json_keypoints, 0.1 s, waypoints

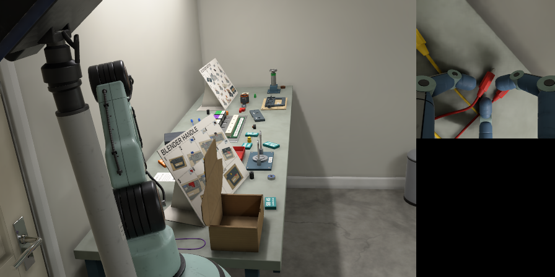R 268 -440 871, 44 -14 -89, 18 -96 23, 30, tips 0 -23 133, 20 12 132, -20 12 133. Base. Camera -396 795 1629, 22 -91 -34, -97 -21 -9
{"arm": {"points": [215.3, -423.6, 977.9, 263.6, -416.0, 865.5, 272.4, -463.6, 877.1], "thumb": [0.0, -22.7, 132.9], "index": [19.7, 11.5, 132.5], "middle": [-19.8, 11.6, 132.9]}, "base": [0.0, 0.0, 0.000]}

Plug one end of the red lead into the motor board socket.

{"arm": {"points": [214.6, -423.6, 972.2, 263.8, -416.7, 860.2, 272.1, -464.2, 871.9], "thumb": [0.0, -23.7, 132.9], "index": [19.7, 11.5, 133.3], "middle": [-19.7, 11.6, 133.0]}, "base": [0.3, -0.2, 0.000]}
